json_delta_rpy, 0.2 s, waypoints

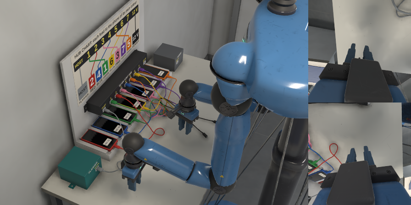R 315 -93 888, 0 0 -100, -96 28 0, 26. L 370 263 892, 0 0 -100, 1 -100 0, 27. Base. Camera -89 1055 2106, 33 -68 -66, -90 -44 1

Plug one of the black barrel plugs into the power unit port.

{"right": {"position": {"x": -32.3, "y": -38.1, "z": -12.2}, "rotation": {"roll": -0.3, "pitch": 0.4, "yaw": -18.5}}, "base": {"forward": 0.1, "left": 0.0, "turn_left": 0.0}}
